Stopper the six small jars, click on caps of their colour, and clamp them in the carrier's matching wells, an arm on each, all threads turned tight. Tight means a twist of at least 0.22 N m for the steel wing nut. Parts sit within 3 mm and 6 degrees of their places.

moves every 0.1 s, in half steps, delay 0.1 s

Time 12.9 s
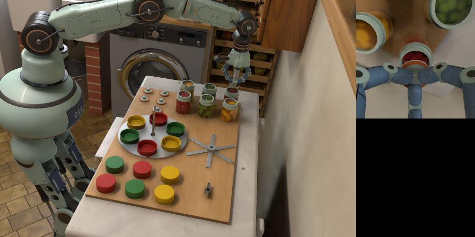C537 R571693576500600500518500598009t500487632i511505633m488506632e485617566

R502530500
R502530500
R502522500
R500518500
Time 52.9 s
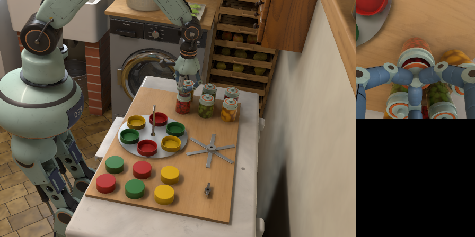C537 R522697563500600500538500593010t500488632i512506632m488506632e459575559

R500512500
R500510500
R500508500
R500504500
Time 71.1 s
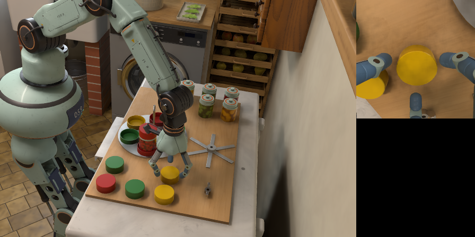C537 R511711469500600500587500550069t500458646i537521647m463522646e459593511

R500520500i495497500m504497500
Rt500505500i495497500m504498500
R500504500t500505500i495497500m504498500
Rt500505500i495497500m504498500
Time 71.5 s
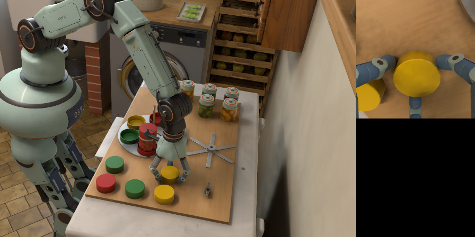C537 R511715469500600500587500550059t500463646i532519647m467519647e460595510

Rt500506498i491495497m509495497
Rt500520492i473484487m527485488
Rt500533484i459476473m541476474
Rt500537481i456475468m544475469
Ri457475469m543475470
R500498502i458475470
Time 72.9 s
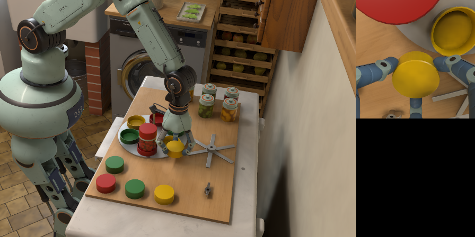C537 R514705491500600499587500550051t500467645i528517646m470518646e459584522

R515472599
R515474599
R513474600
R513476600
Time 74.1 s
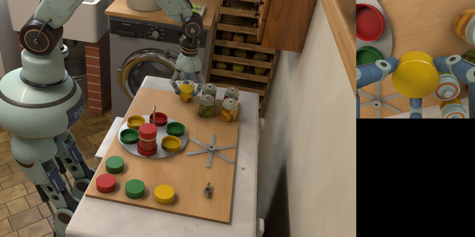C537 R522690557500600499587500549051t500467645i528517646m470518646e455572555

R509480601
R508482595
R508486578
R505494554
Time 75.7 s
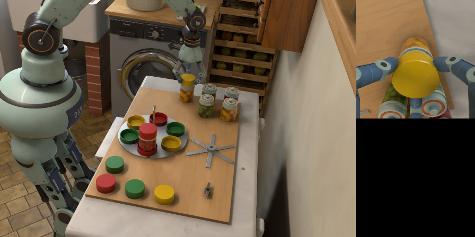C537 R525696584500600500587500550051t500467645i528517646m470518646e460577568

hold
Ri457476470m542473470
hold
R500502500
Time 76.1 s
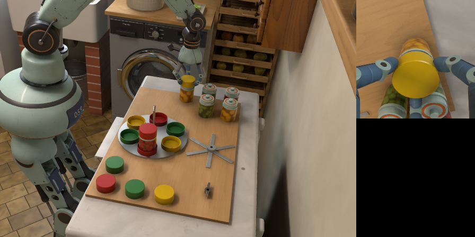C537 R525697584500600500587500550051t500467645i528517646m470517646e461578568

R500510500
R500518500
R500522500
R500526500
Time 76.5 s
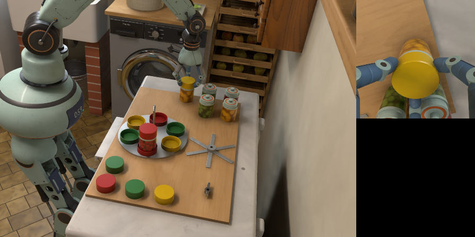C537 R525699584500600500587500550051t500467645i527517646m469517646e462579568

R500526500
Ri459474470m544475471
hold
hold
R500506498
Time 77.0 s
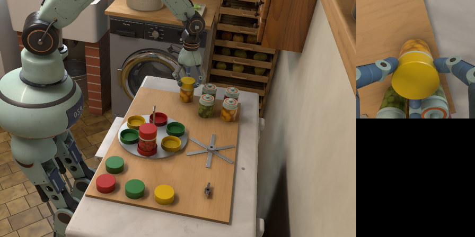C537 R525699584501600500587499549051t500468645i527518645m469517645e462579569

R499490494500498502500
R496478474500496502500
R490468451500492500500
R484468426500488500500
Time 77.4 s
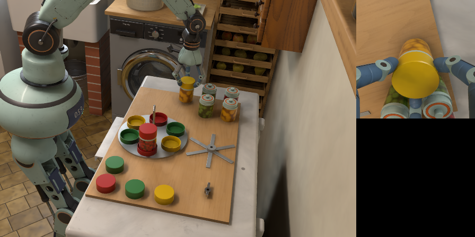C537 R525696580500600500586500551051t500468645i527517646m469518646e461578567

R482472408500486500500
R482474399500486500500
R482478399500486500500
R480480398498484500500
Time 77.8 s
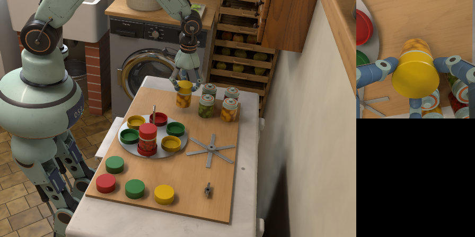C537 R521691560500600501580500560051t500468645i527517646m469517646e455572558

R480482400498484500500
R480484400498486500500
R480486398498486500500
R480486400500486500500
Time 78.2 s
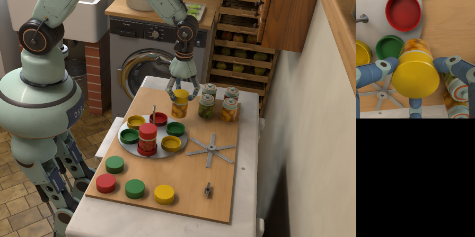C537 R516687538500600500572500569051t500468645i527517646m469517646e451569549

R480486400500486500500
R482486397498486500500
R481486404498486500500
R484492424498490500500
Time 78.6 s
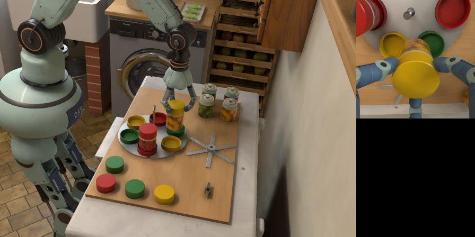C537 R512685516500600501564499576051t500468645i527517646m469517646e448569540

R489498447
R496502474
hold
R500498500
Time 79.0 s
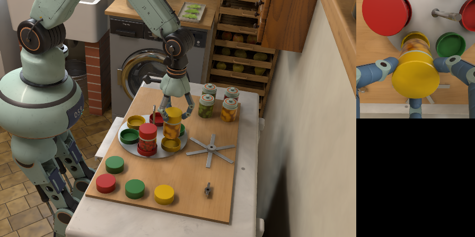C537 R510684506500600500562500578051t500468645i527517646m469517646e447569535

hold
hold
R500512500
R502534500
R502542500
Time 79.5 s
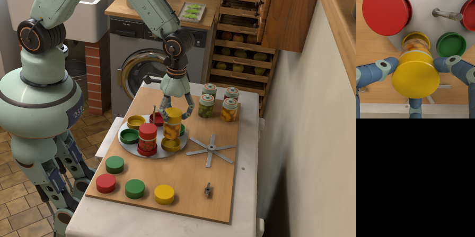C537 R511685506500600500562500578051t500468645i527517646m469517646e448570535

R500532500
R498524500i458476470
R500520500
R500516500
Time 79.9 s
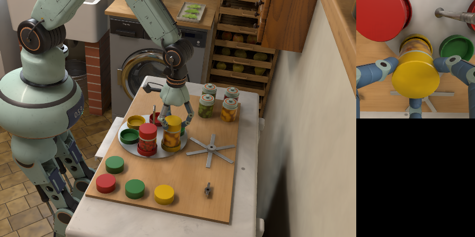C537 R511693506500600500562500578051t500468645i527517646m469517646e452573533

R500512500
R500508500
R498506500
hold
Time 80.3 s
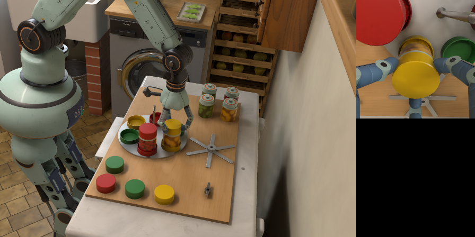C537 R511697506500600500562500578051t500468645i527518645m469517646e453574533

R500502500
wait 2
Rt500526489i468481482m534480482
R500500500t500508498i490494497m511494497
Rt500499500i501500500m499500500
Rt500497500i502501500m498501500
Rt500495500i505503500m496502500
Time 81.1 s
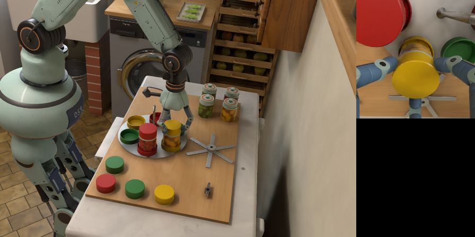C537 R511697506500600500562500578055t500466646i529519646m467518646e453574533

Rt500493500i508503500m495503500
Rt500493501
Rt500496501m498502501
R500496500
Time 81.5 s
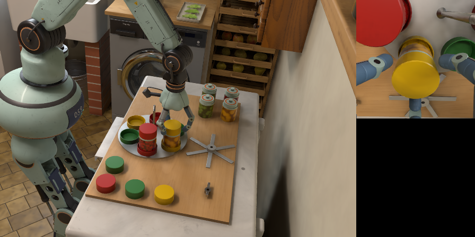C537 R511697506500600500562500578069t500458646i536522646m462521646e453575533

R500480500
R498460499i500500501m501500500
R486448483
R467448465500502500500
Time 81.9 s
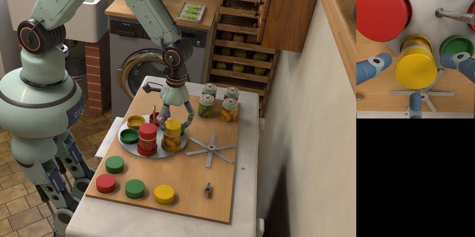C537 R510691506500600500562500578070t500458646i537522646m463522647e451573534

R440462448
R420482439500502500500
R410502439500504500500
R406518442500504502500
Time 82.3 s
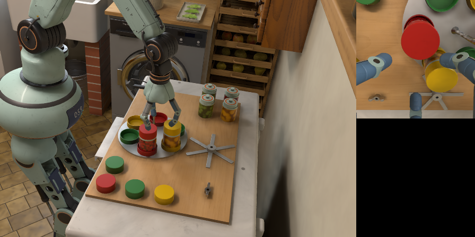C537 R496684494501600500563499577069t500458646i537522647m463522647e442567532

R409534446499504502500
R412548449499504502500
R417560452498504500500
R428566457498504500500
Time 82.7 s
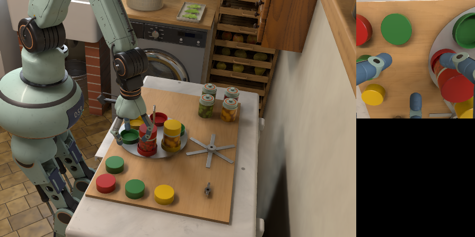C537 R476693482500600500566499575069t500458646i537522647m463522647e436566526

R447560469
R469548481
R486528491
hold
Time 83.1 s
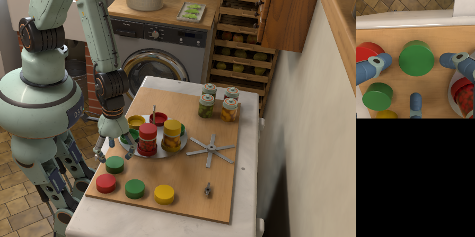C537 R466705476500600500567500574069t500458646i537522647m463522647e436570517

hold
hold
R500516502
R500534502
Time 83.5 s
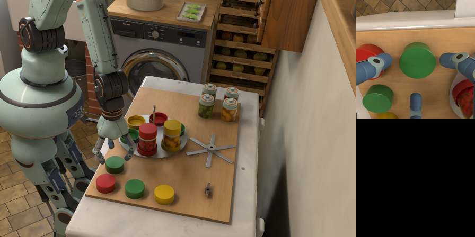C537 R466705476500600500567500574069t500458646i537522647m463522647e436571516

R502540500
R500536500t500505500i496497500m504497500
R500528500
R500520502t500505500i495497500m505497500
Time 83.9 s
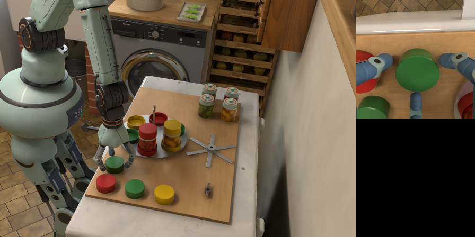C537 R466713477500600500567500574065t500460646i535521647m465521647e440575512

Rt500505500i495497500m505497500
R500502500t500505500i495497500m505497500
Rt500505500i499499500m501500500
Rt500501500i498499499m502500499
Rt500514495i480489492m520489492
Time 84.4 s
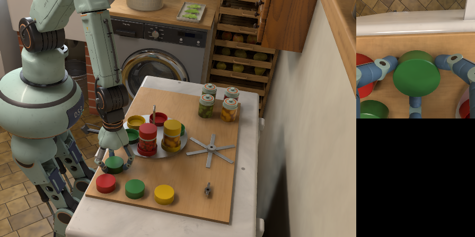C537 R466715477500600500567500574056t500466647i532518647m468518647e441577511

Rt500527488i463479480m536479480
Rt500537480i454474467m545474468
Rt500536481i455475468
R500496500
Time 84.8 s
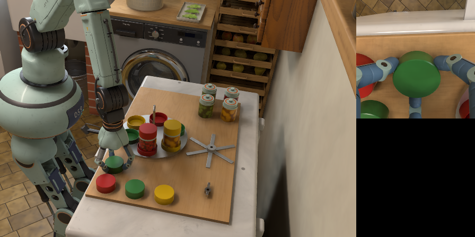C537 R466715477500600500567500574051t500468646i530517646m470517646e441577511

R501478504t500534482
R504454507
R514426515
R523408527
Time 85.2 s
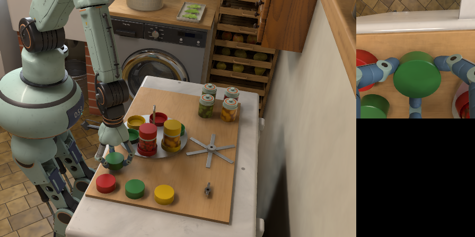C537 R467710477500600500567500574051t500469645i530517646m470517646e439573514

R534404539
R545414549
R555428557
R563440567
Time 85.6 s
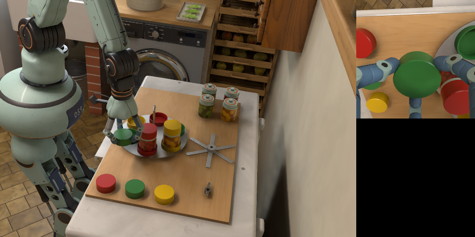C537 R474690485500600499567501574051t500469645i530517646m470517646e433564528

R569456572
R573464575
R574476577
R577484580504500499500
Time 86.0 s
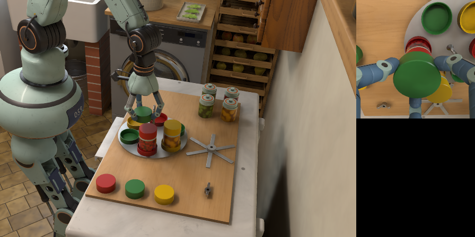C537 R488680501500600499567501574051t500469645i530517646m470517646e433561537

R577494580m545476469
R579502580
R579506580
R578508578
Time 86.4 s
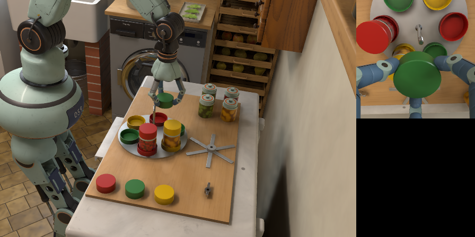C537 R505677518499600500567501574051t500469645i530517646m470517646e440563542

R576510579
R577512580
R577514582
R575516581
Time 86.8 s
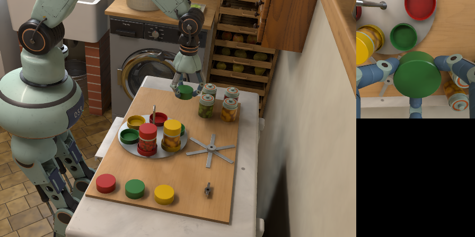C537 R522679536499600500567501574051t500469645i530517646m470517646e450569548

R574518579
R571518576
R557518560
R541516542i455476468
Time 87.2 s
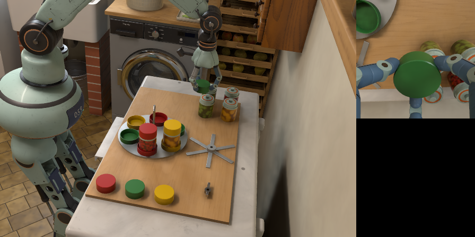C537 R538683553499600500567500574051t500469645i530517646m470517646e462578554

R521510520
hold
hold
hold
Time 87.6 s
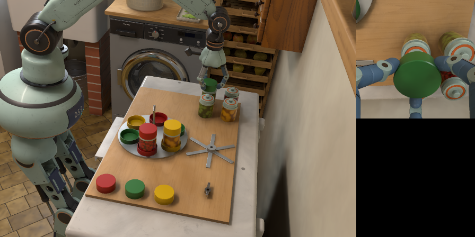C537 R544685559500600500567500574051t500469645i530518646m470517646e466583557

R500500500
hold
hold
R500524498
R501548498
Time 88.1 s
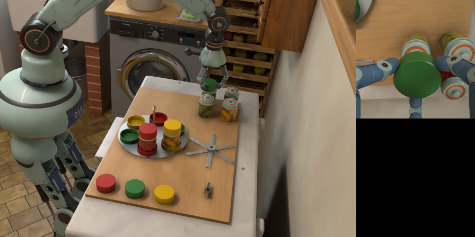C537 R544685559500600500567500574051t500469645i530518646m470517646e466582557

R502548500
R500534500
R498526500
R500522500
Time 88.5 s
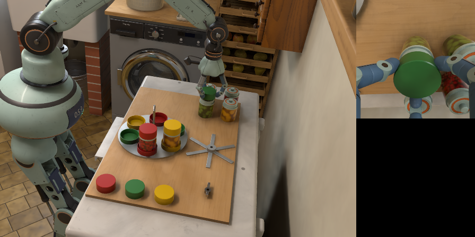C537 R544695559500600500567500574051t500469645i530518646m470517646e469586557

R500512500
hold
R500500500
hold
R500502500
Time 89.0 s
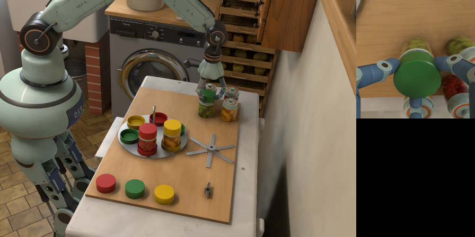C537 R543697559500600500567500574051t500469645i530518646m470517646e470587557

R500508500
R500518500
R500524500
R500524500t500533483i454476468m546476469
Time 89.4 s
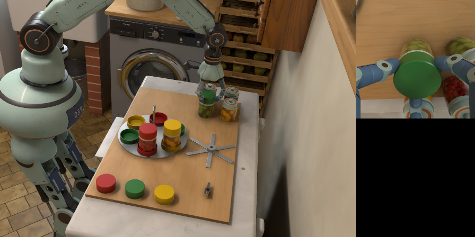C537 R544699559500600500567499574051t500469645i530518646m470517646e471588557

R500526500t500534483i456474469m544474470
hold
hold
R500508500
R498492499
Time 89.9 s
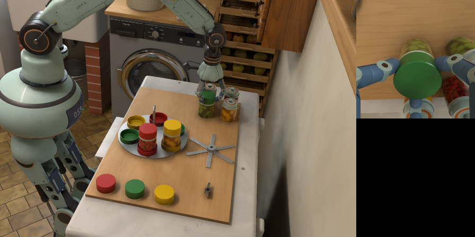C537 R543699559501600500567499574050t500470645i530518646m470517646e471588557

R479480491
R456468480
R433464469500498500500
R419468462
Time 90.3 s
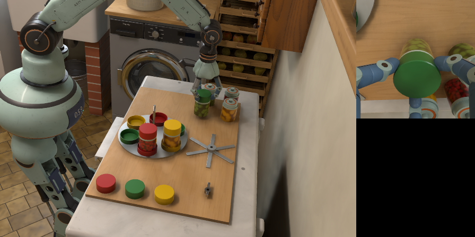C537 R537695556500600500567499574051t500469645i529517646m470517646e467584556

R412472459499498502500
R408472458499498502500
R410472460500498500500
R410470460500498500500
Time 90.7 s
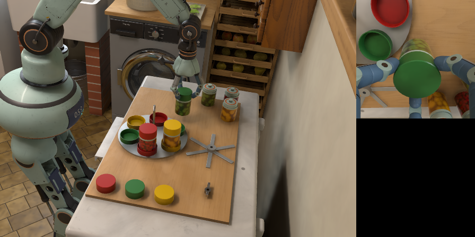C537 R518689547501600500565500576051t500469645i530517646m470517646e454571552

R411468464500498502500
R411468464499498502500
R410468460499496502500
R413472455
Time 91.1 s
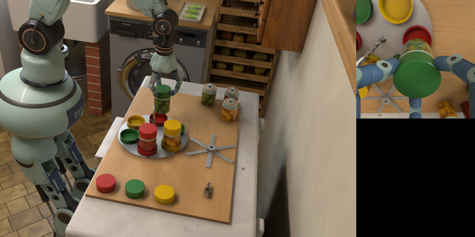C537 R498683538501600500564500577051t500469645i530517646m470517646e438561550

R419482445500498502500
R427494433
R438506422499498502500
R452516419
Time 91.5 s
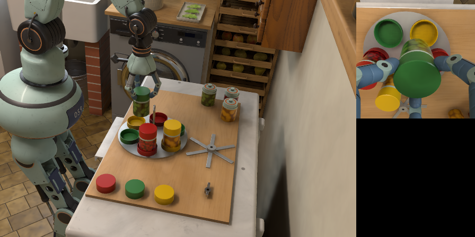C537 R481680525501600501563499578051t500469645i529517646m470517646e424556548

R468520434
R479520456
R491512478498498500500
hold
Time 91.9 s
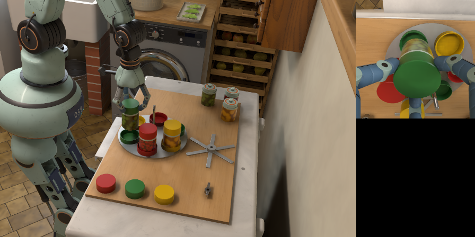C537 R474684513500600500562500578051t500469645i529517646m470517646e425556543

hold
R500498500
R500502498
R500522498
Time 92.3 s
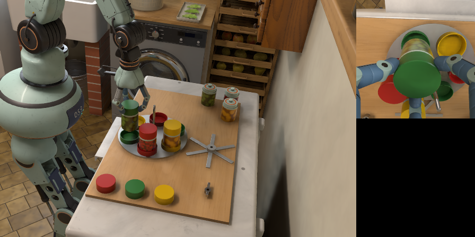C537 R474684513500600500561500579051t500469645i529517646m470517646e425557543

R500540498
R501538498
R500528498
R500522500
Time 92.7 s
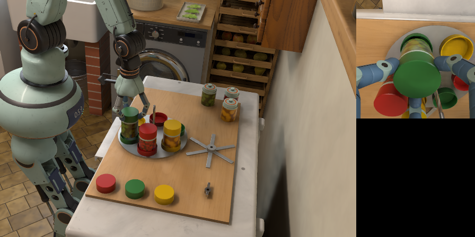C537 R475692512500600500561500579051t500469645i529517646m470517646e430559540

R500518500
R500514500
R498510500
R500508500
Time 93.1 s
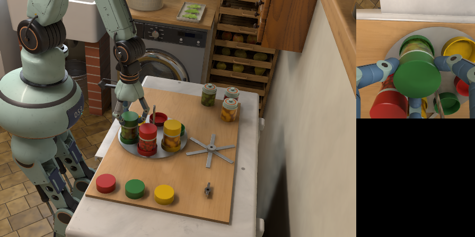C537 R474696512500600500561500579051t500469645i529517646m470517646e433561538

R500506500
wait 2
Rt500519493i475485489m526486489
Rt500499500i499500500m501500500
Rt500498500i502501500m498501500
Rt500496500i503502500m497502500
